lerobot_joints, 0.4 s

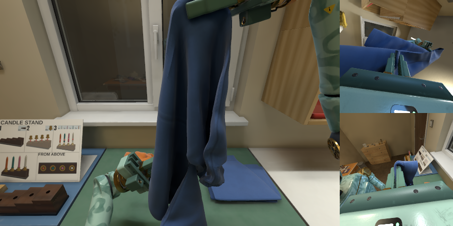R joints 103 19 -26 81 145 -103 18, 459 -38 1408, -6 96 -28, 100 6 0, 3. L joints 30 -11 2 91 137 -98 50, 494 11 1072, 0 -86 51, 1 51 86, 11. Torso joints 285. Base. Head 0 24. Camera 180 0 1354, 91 0 -41, 0 -100 0
{"right_j1.pos": 102.9, "right_j2.pos": 18.6, "right_j3.pos": -25.7, "right_j4.pos": 81.2, "right_j5.pos": 145.4, "right_j6.pos": -103.1, "right_j7.pos": 17.8, "right_grip.pos": 2, "left_j1.pos": 30.3, "left_j2.pos": -10.9, "left_j3.pos": 2.2, "left_j4.pos": 91.4, "left_j5.pos": 137.3, "left_j6.pos": -97.6, "left_j7.pos": 50.5, "left_grip.pos": 10, "t1.pos": 285.0, "forward.pos": 0.0, "left.pos": 0.0, "turn_left.pos": 0.0, "pan.pos": 0.0, "tilt.pos": 24.2}

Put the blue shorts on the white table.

{"right_j1.pos": 102.9, "right_j2.pos": 18.6, "right_j3.pos": -25.7, "right_j4.pos": 81.2, "right_j5.pos": 145.4, "right_j6.pos": -103.1, "right_j7.pos": 17.7, "right_grip.pos": 0, "left_j1.pos": 30.2, "left_j2.pos": -10.9, "left_j3.pos": 2.2, "left_j4.pos": 91.6, "left_j5.pos": 137.3, "left_j6.pos": -97.5, "left_j7.pos": 50.5, "left_grip.pos": 5, "t1.pos": 285.1, "forward.pos": 0.0, "left.pos": 0.0, "turn_left.pos": 0.0, "pan.pos": 0.0, "tilt.pos": 24.2}
